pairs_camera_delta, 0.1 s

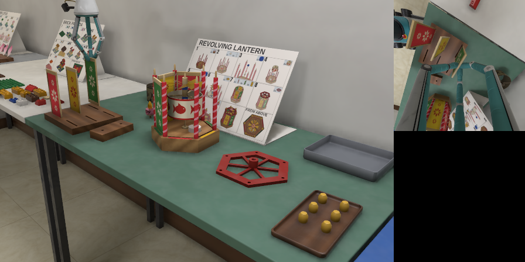R -377 -260 1333, -1 93 36, 72 -24 65, 0, tips 0 -9 199, 4 4 198, -4 4 199. Base. Camera 448, 1 -93 -36

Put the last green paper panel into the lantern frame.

position x=+43 y=-19 z=-22 rotation rx=-0.5 ry=+0.7 rz=+0.9 grip=+24 thumb thumb_x=+0 thumb_y=+21 thumb_z=-8 index index_x=-22 index_y=-14 index_z=-11 middle middle_x=+23 middle_y=-16 middle_z=-13 | base forward=+0 left=+0 turn_left=+0.0
